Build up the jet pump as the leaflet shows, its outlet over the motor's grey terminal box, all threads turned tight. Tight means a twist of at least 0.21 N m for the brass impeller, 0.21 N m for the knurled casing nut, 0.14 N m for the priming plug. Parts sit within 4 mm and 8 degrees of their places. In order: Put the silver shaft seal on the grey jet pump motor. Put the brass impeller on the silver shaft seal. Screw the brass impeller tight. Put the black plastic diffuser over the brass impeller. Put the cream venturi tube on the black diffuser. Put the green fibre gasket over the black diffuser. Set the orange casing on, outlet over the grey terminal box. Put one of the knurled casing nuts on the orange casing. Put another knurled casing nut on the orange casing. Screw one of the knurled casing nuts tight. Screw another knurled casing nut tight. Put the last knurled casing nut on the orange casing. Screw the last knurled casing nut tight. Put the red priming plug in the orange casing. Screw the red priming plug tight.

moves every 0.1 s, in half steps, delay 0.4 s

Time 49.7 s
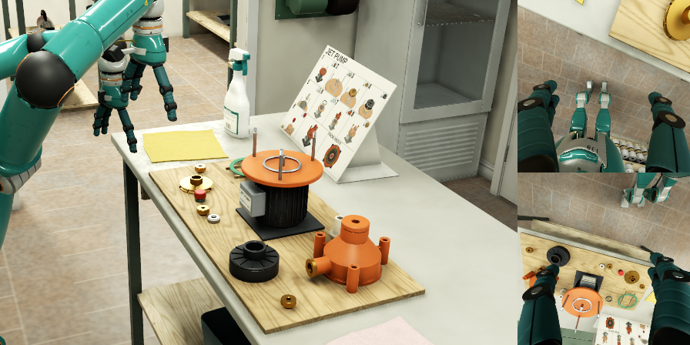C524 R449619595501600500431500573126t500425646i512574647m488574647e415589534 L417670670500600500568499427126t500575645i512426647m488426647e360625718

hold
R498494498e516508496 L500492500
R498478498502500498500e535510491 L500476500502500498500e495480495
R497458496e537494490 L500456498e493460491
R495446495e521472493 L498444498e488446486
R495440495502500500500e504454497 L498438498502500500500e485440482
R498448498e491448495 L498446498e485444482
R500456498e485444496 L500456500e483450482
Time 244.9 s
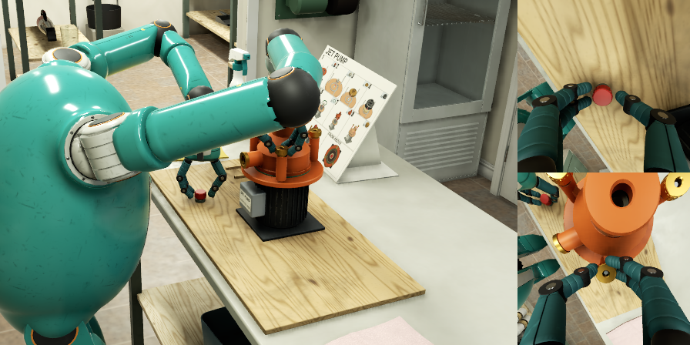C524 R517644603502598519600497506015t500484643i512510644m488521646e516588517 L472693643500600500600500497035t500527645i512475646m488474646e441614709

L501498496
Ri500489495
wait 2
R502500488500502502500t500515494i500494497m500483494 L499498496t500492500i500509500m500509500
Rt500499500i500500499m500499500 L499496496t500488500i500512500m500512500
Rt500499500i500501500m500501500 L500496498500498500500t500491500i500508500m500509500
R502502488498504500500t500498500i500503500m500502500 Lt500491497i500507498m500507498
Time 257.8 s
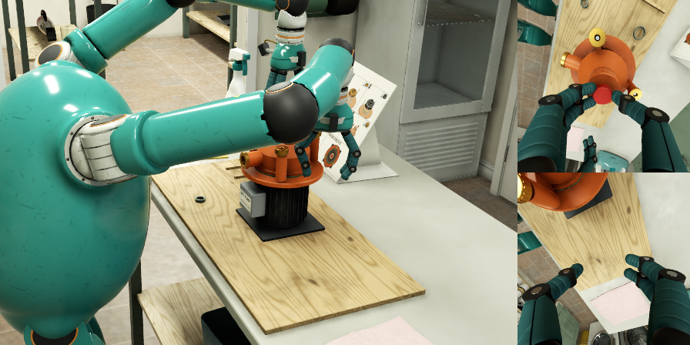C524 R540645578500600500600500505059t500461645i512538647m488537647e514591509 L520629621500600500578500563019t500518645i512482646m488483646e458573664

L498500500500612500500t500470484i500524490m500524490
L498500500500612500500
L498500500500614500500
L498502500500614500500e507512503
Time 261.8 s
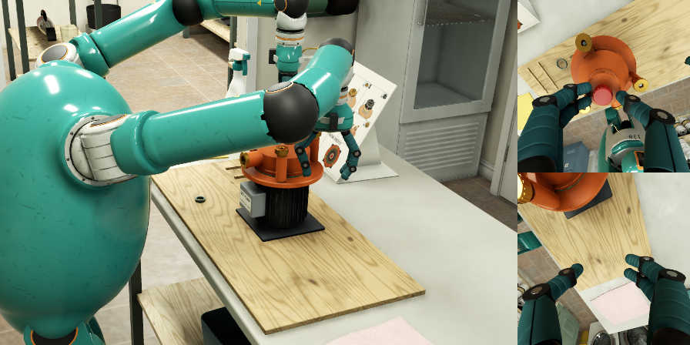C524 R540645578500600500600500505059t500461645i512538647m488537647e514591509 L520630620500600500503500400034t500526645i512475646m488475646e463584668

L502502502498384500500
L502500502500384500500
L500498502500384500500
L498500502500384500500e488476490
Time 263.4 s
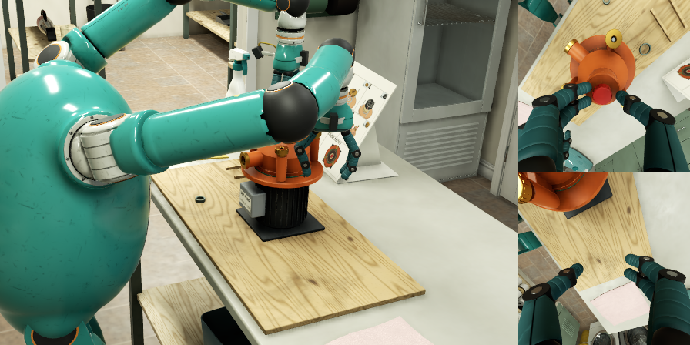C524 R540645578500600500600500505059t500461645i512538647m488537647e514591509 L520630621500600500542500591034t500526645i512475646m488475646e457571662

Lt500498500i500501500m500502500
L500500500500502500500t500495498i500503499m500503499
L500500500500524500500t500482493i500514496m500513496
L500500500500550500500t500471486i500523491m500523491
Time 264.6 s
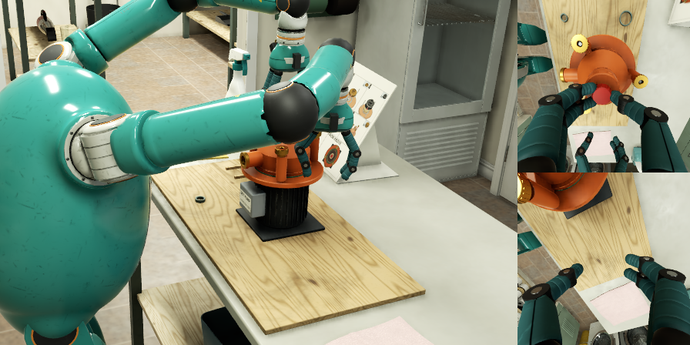C524 R540645578500600500600500505059t500461645i512538647m488537647e514591509 L521630621500600500596500526017t500517644i512482646m488483646e460575665

L498500500502616500500
L498500500500616500500
L498500502500616500500e503512506
L498500502500616500500
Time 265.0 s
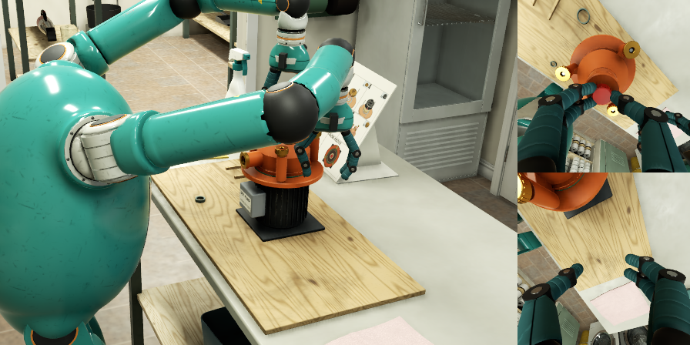C524 R540645578500600500600500505059t500461645i512538647m488537647e514591509 L520630620500600500583500444017t500517644i512482646m488483646e461579666

L498500502500616500500
L500500502500616500500
L500500502500616500500
L500502502500616500500
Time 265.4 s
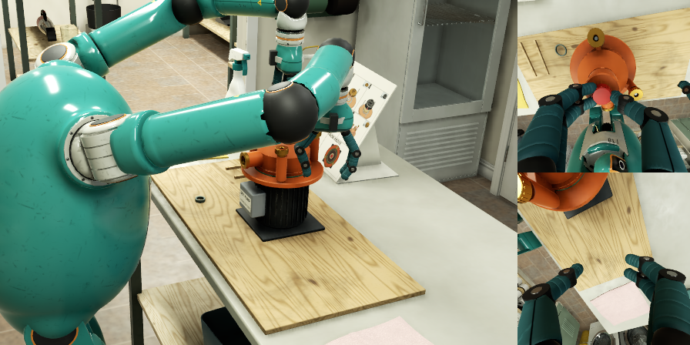C524 R540645578500600500600500505059t500461645i512538647m488537647e514591509 L520630620500600500511500401017t500517644i512482646m488483646e463583667

L500502502500616500500
L500500502500616500500
L500502502500616500500e504508501
L502502502500612502500
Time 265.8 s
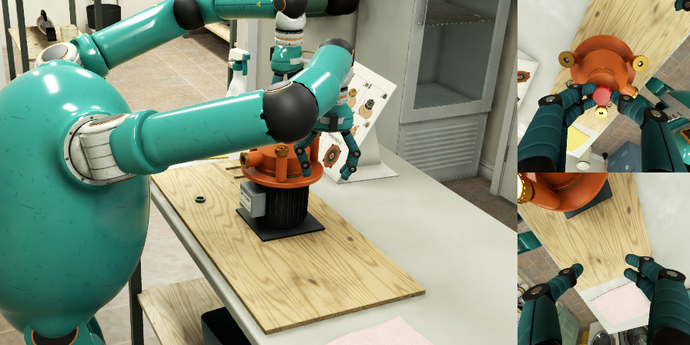C524 R540645578500600500600500505059t500461645i512538647m488537647e514591509 L519630620500600500432500426017t500517644i512482646m488483646e464587668

L502500502500592502500
L502500500500566500500
L500502500500536500500
hold
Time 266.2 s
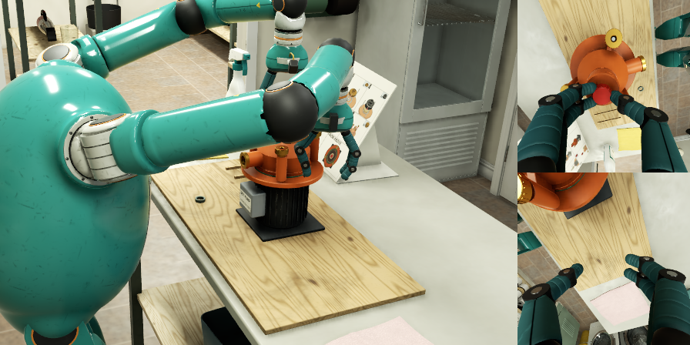C524 R540645578500600500600500505059t500461645i512538647m488537647e514591509 L519630621500600500400500503017t500517644i512482646m488483646e465590669

hold
hold
hold
L500500500500502500500t500484494i500513496m500513496
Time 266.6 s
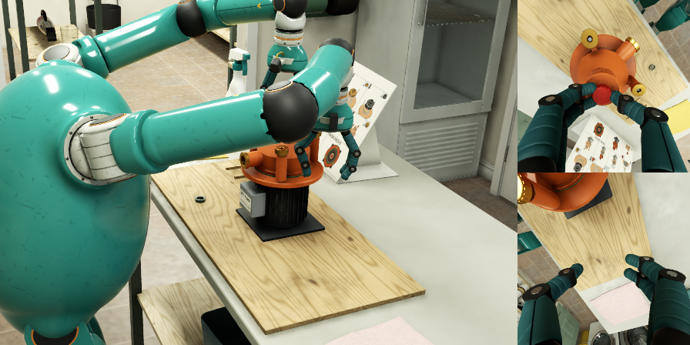C524 R540645578500600500600500505059t500461645i512538647m488537647e514591509 L519630621500600500410500543017t500517644i512482646m488483646e466591669

Lt500501500i500501500m500501500
L500500500500502500500t500501500i500499500m500499500
L500502500500498500500t500502500i500497500m500497500
L500502498500478500500t500503500i500497500m500496500
L500502498500450500500t500506500i500495500m500494500
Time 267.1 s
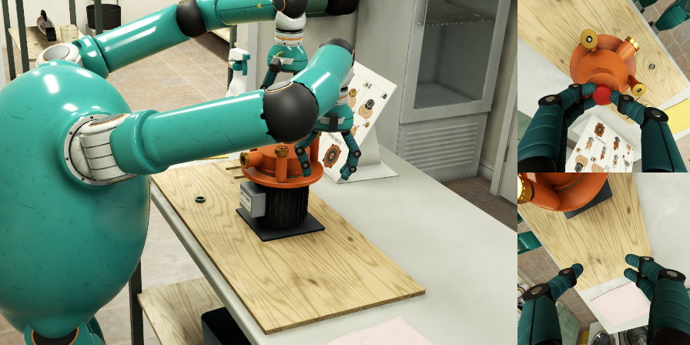C524 R540645578500600500600500505059t500461645i512538647m488537647e514591509 L520630621500600500410500544018t500517645i512482646m488483646e466591669

L500500498500418500500t500507500i500495500m500495500
L502498500500394500500t500505500i500497500
L502498498500384500500
L500500498500382500500
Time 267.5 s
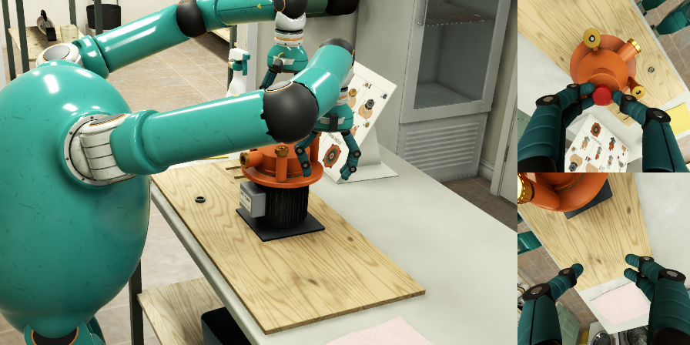C524 R540645578500600500600500505059t500461645i512538647m488537647e514591509 L519630621500600500406500533025t500521645i512478646m488479646e466591669

L500500498500380498500e494480499
L502498500500380498500
L502498500500382500500
L502498500500382500500
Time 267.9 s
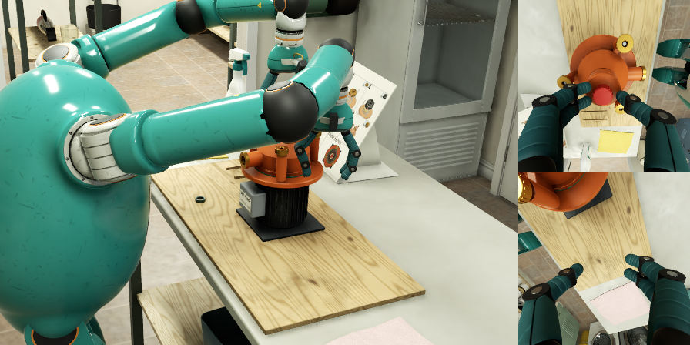C524 R540645578500600500600500505059t500461645i512538647m488537647e514591509 L520630620500600500409500458035t500527645i512475646m488475646e465589669

L502500498500382500500
L502500500500382500500
L502500500500382498500e491478495
L502500502500382498500
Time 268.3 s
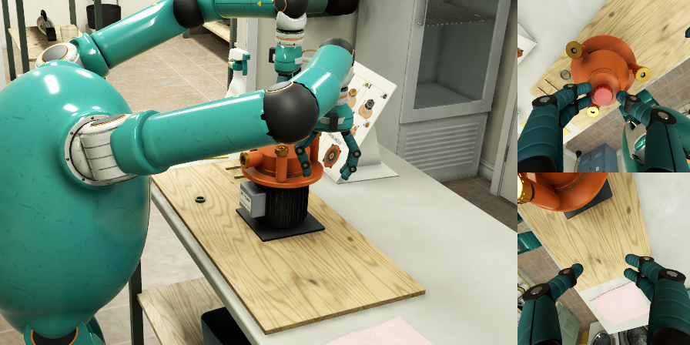C524 R540645578500600500600500505059t500461645i512538647m488537647e514591509 L520630620500600500475500403035t500527645i512475646m488475646e464585668

L502500502500382500500
L502498502498382500500
L500500502498382500500
L501500504500382500500
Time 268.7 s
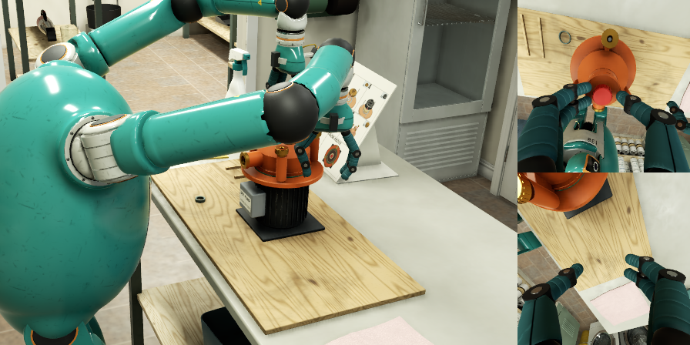C524 R540645578500600500600500505059t500461645i512538647m488537647e514591509 L520630620500600500559500419035t500527645i512475646m488475646e463582667

L500500502500382500500e488474488
L500500500500382500500
L498498500500382500500
L498500502500382500500
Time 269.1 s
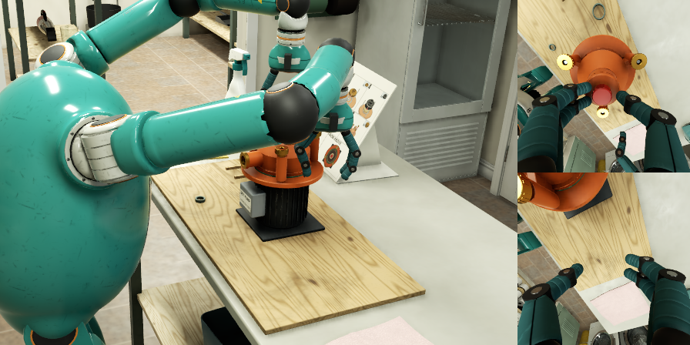C524 R540645578500600500600500505059t500461645i512538647m488537647e514591509 L521630621500600500600500493035t500527645i512475646m488475646e461578666

L498500502500382500500
L498500500500382500500
L498500498500382500500
L498498498500386498500
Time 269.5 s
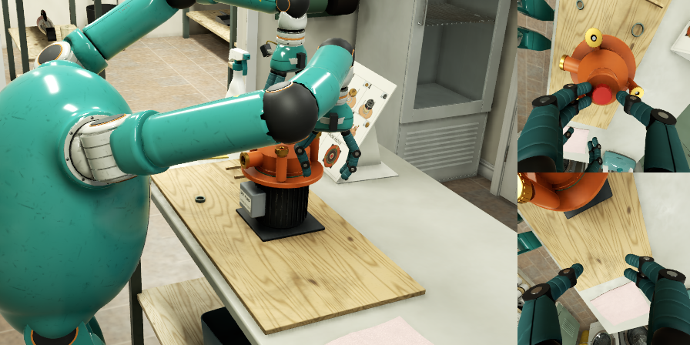C524 R540645578500600500600500505059t500461645i512538647m488537647e514591509 L520630621500600500569500572035t500527645i512475646m488475646e459573664

L498498500500406498500
L500500500498434500500
L500500500498466500500
L500500500500488500500
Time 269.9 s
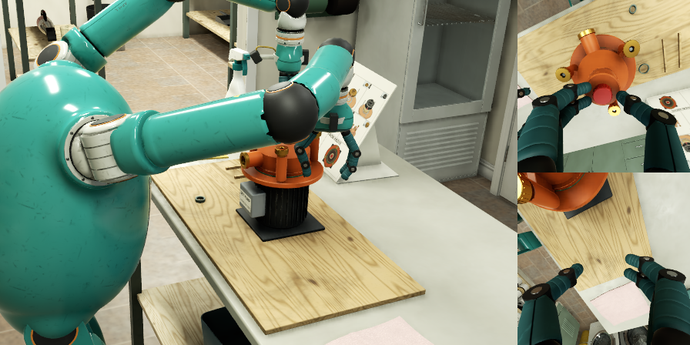C524 R540645578500600500600500505059t500461645i512538647m488537647e514591509 L520630621500600500489500599035t500527645i512475646m488475646e456569661

hold
hold
L500500500500500500500t500497500i500503500m500503500
L500502500500498500500t500489500i500511500m500511500
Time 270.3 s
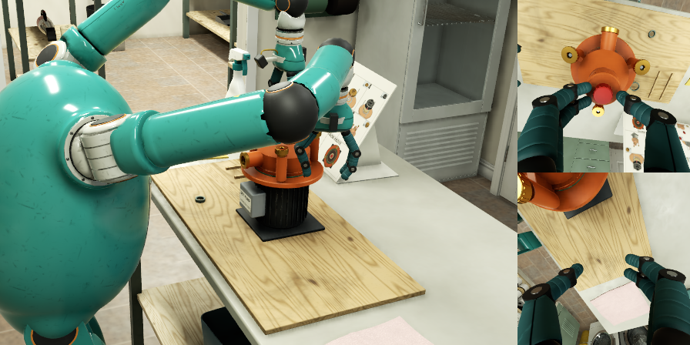C524 R540645578500600500600500505059t500461645i512538647m488537647e514591509 L520630621500600500450500586035t500527645i512475646m488475646e455566659

Lt500494500i500504500m500504500
L500500500500502500500t500492498i500506499m500506499
L500500500500524500500t500482492i500514495m500514495
L500500500500550500500t500471485i500523490m500523490
L502500500500578500500e507512509
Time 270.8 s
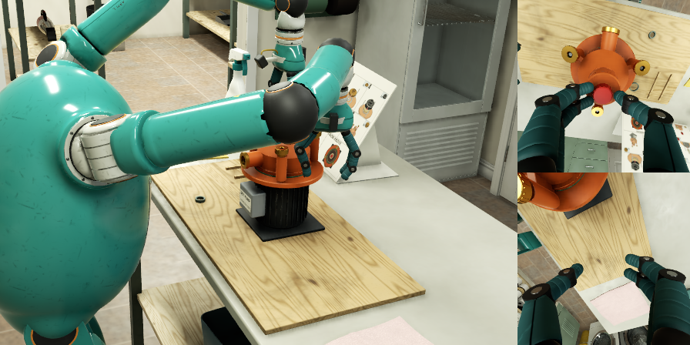C524 R540645578500600500600500505059t500461645i512538647m488537647e514591509 L520630621500600500449500586024t500521645i512480646m488480646e455566659

L502498500500598500500t500478490i500517494m500517494
L502498500500606500500t500479491m500516494
L502500500502608500500t500478490i500518494m500517494
L502500500502608500500i500517493
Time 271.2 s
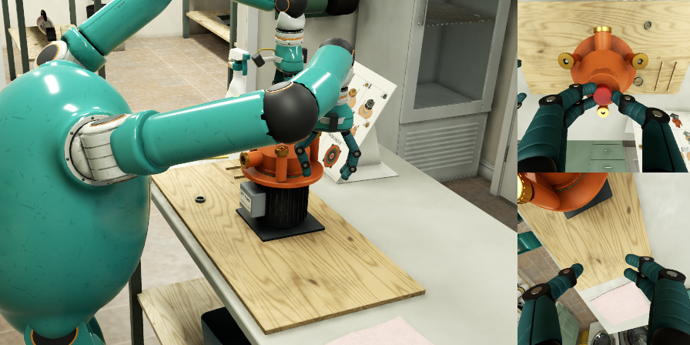C524 R540645578500600500600500505059t500461645i512538647m488537647e514591509 L520630621500600500472500596018t500518644i512483645m488483646e455567660

L502500500500608500500i500518493m500518493
L502500500500608500500i500517493m500517493
L502500500502608500500i500518493
L502500500502608500500i500517493e507512503
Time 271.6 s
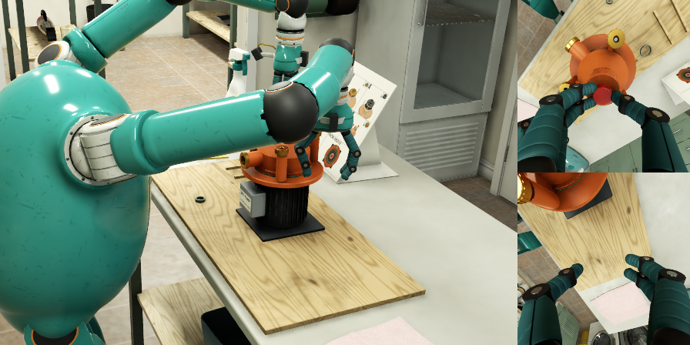C524 R540645578500600500600500505059t500461645i512538647m488537647e514591509 L520630621500600500548500588018t500518644i512483646m488483646e457571663

L500500500500608500500i500518493m500518493
L500500500500608500500
L500500500500608500500t500479490i500517493m500517493
L500500500500608500500t500478490i500518493m500518493
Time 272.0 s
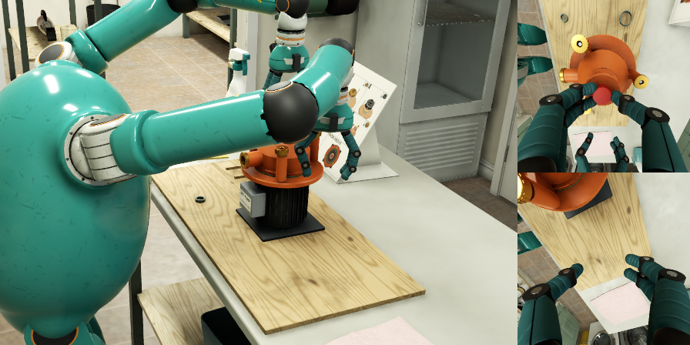C524 R540645578500600500600500505059t500461645i512538647m488537647e514591509 L520630621500600500596500527018t500518644i512483646m488483646e460576665

L500500500500608500500t500475488i500520492m500520492
L500500500500608498500t500472485i500523490m500522490
L500502500500608498500t500471484i500524489m500524489
L500500500500608500500
